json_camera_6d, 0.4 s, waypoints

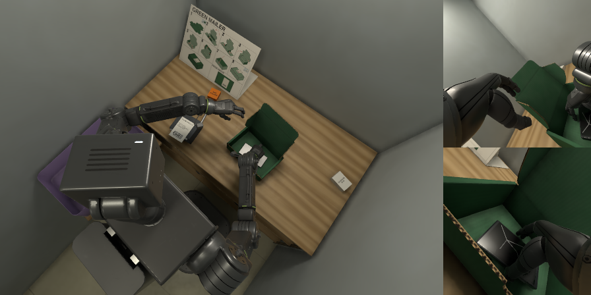R 154 36 1240, -1 31 95, 58 -77 26, 81, tips 13 -8 104, 20 87 105, 5 88 105, -8 34 55, -18 33 50. L 57 -129 1051, 53 25 81, -85 19 50, 52, tips 12 -7 105, 20 -72 105, 5 -72 106, -8 -33 56, -18 -33 50. Base. Camera 1223, 1 -32 -95
{"right": {"position": [0.154, 0.036, 1.240], "rotation": [-0.812, -0.556, 0.177, 0.584, -0.769, 0.260], "gripper": 0.081, "thumb": [0.013, -0.008, 0.104], "index": [0.020, 0.087, 0.105], "middle": [0.005, 0.088, 0.105], "ring": [-0.008, 0.034, 0.055], "little": [-0.018, 0.033, 0.050]}, "left": {"position": [0.057, -0.129, 1.051], "rotation": [0.025, 0.949, -0.313, -0.846, 0.187, 0.499], "gripper": 0.052, "thumb": [0.012, -0.007, 0.105], "index": [0.020, -0.072, 0.105], "middle": [0.005, -0.072, 0.106], "ring": [-0.008, -0.033, 0.056], "little": [-0.018, -0.033, 0.050]}, "base": [0.000, 0.000, 0.000]}

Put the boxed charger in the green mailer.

{"right": {"position": [0.158, 0.026, 1.142], "rotation": [-0.801, -0.569, 0.184, 0.598, -0.763, 0.244], "gripper": 0.081, "thumb": [0.013, -0.007, 0.104], "index": [0.020, 0.085, 0.105], "middle": [0.005, 0.086, 0.105], "ring": [-0.008, 0.034, 0.055], "little": [-0.018, 0.033, 0.050]}, "left": {"position": [0.024, -0.208, 1.077], "rotation": [0.388, 0.855, -0.343, -0.832, 0.485, 0.268], "gripper": 0.079, "thumb": [0.012, 0.007, 0.105], "index": [0.020, -0.085, 0.105], "middle": [0.005, -0.085, 0.106], "ring": [-0.008, -0.034, 0.055], "little": [-0.018, -0.033, 0.050]}, "base": [0.000, 0.000, 0.000]}
